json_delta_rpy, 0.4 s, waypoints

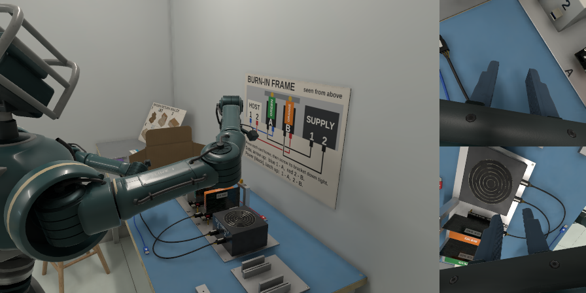R 565 -162 289, -1 -1 -100, -97 -26 1, 26. L 529 202 80, 56 29 -77, 47 -88 1, 36. Base. Camera -122 -772 669, 69 66 -31, 69 -72 0

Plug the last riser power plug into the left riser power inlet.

{"right": {"position": {"x": 0.1, "y": -0.1, "z": 0.0}}, "left": {"position": {"x": -14.8, "y": 81.7, "z": -5.2}, "rotation": {"roll": 0.2, "pitch": 0.1, "yaw": 25.9}}}
